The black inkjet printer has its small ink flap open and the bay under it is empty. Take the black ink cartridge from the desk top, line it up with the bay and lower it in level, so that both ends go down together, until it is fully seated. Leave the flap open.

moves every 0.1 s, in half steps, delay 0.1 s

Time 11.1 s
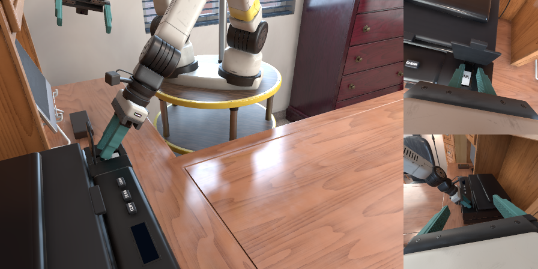C532 R422545457524543413411473463110e458475575 L436609403444578473456499590031e518500474

L532450504498498501525
L541438522498500501500
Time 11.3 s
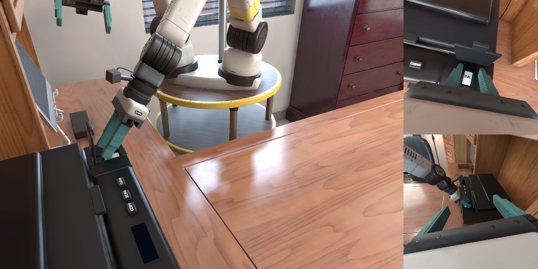C532 R422545457524544413411474462110e458475575 L438606402444578473456499590041e519498475

L547438527498500501516
L548446524
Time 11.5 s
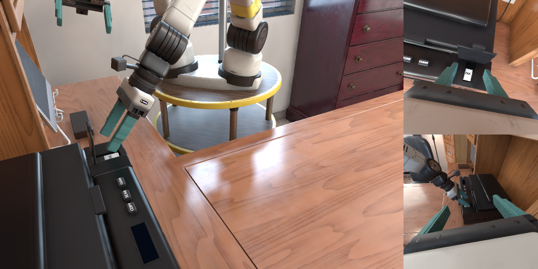C532 R422545457524543413411473462110e458475575 L442599404443578472456500590066e522494480

L541456522
L536464519
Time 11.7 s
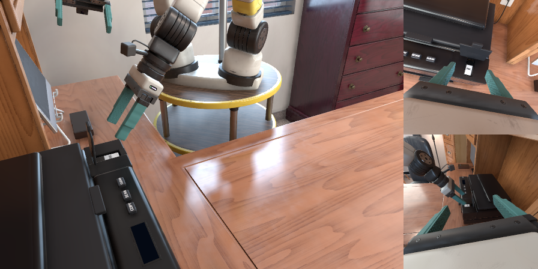C532 R422545457524543413411473462110e458475575 L447593407443577472455500589077e526489485

L526478513
L512492507
